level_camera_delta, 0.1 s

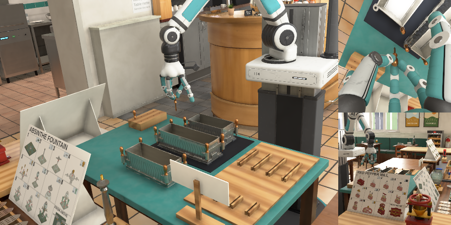R -20 473 1390, -1 100 0, -88 -1 -48, 6, tips 0 -11 146, 90 -29 145, 7 10 146, -6 9 147, -92 -30 144. Base. Camera 1497, -3 37 93, 100 9 0

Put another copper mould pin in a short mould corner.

R546500455499508499505t500526481i500500500m486480484r514480483l502501501 B500500500
